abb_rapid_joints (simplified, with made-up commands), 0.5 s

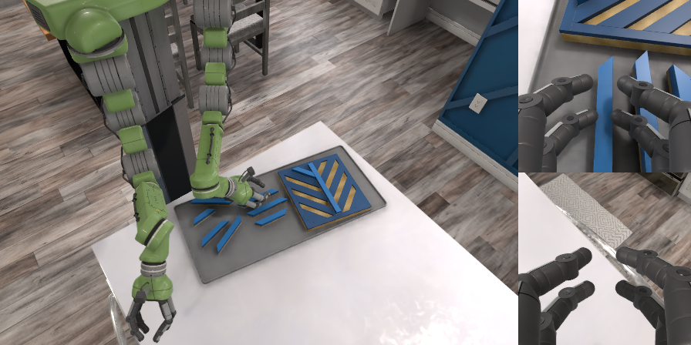R joints 29 -8 44 79 136 84 -90, 534 -547 117, 43 -61 -67, -82 -57 0, 22, tips 18 -19 147, 18 19 147, -18 18 146, -18 -18 147. L joints -52 5 56 29 81 143 -35, 450 -16 41, 28 67 -69, 92 -38 0, 21, tips 18 19 146, 18 -19 147, -18 -14 145, -18 14 145. Torso joints 805. Base. Camera 893 -578 1108, -38 47 -80, 77 63 1
T_ROB_R: MoveAbsJ [29.5,-8.0,43.9,79.3,135.8,84.4,-90.1], v10, fine, tool0;
T_ROB_R: g_MoveTo 21.6;
T_ROB_R: Set_thumb [18.4,-18.9,146.7];
T_ROB_R: Set_index [18.4,18.6,146.7];
T_ROB_R: Set_middle [-18.4,18.4,146.4];
T_ROB_R: Set_ring [-18.4,-18.3,146.6];
T_ROB_L: MoveAbsJ [-51.9,4.6,56.3,28.8,81.2,143.2,-34.9], v10, fine, tool0;
T_ROB_L: g_MoveTo 21.3;
T_ROB_L: Set_thumb [18.4,18.6,146.3];
T_ROB_L: Set_index [18.4,-18.6,146.8];
T_ROB_L: Set_middle [-18.4,-13.5,145.1];
T_ROB_L: Set_ring [-18.4,13.9,144.8];
Set_torso [805.0];
Set_base [0.0,0.0,0.0];

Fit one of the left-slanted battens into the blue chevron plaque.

T_ROB_R: MoveAbsJ [29.4,-8.0,43.9,79.3,135.8,84.4,-90.1], v10, fine, tool0;
T_ROB_R: g_MoveTo 22.1;
T_ROB_R: Set_thumb [18.4,-19.1,147.0];
T_ROB_R: Set_index [18.4,18.9,146.8];
T_ROB_R: Set_middle [-18.4,19.1,146.3];
T_ROB_R: Set_ring [-18.4,-18.8,146.4];
T_ROB_L: MoveAbsJ [-50.7,-1.3,66.4,30.0,78.5,143.5,-43.4], v100, fine, tool0;
T_ROB_L: g_MoveTo 21.1;
T_ROB_L: Set_thumb [18.4,18.7,146.3];
T_ROB_L: Set_index [18.4,-18.5,146.9];
T_ROB_L: Set_middle [-18.4,3.2,137.4];
T_ROB_L: Set_ring [-18.4,-2.6,137.3];
